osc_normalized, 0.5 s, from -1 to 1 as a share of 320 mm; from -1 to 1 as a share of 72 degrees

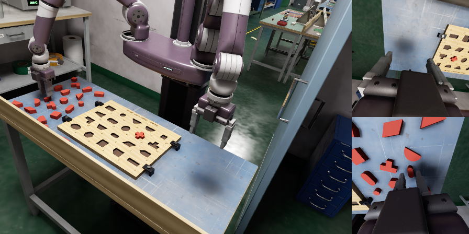R 382 -428 47, -1 1 -100, 13 -99 -1, 30. L 372 380 236, 1 0 -100, 0 -100 0, 94. Base. Camera 953 564 682, -74 -39 -55, -54 83 15

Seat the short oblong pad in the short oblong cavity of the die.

[-0.001, 0.000, -0.071, -0.002, -0.004, 0.004, 1.00, 0.000, 0.000, 0.000, 0.000, 0.000, 0.000, -1.00, 0.000, 0.000, 0.000]
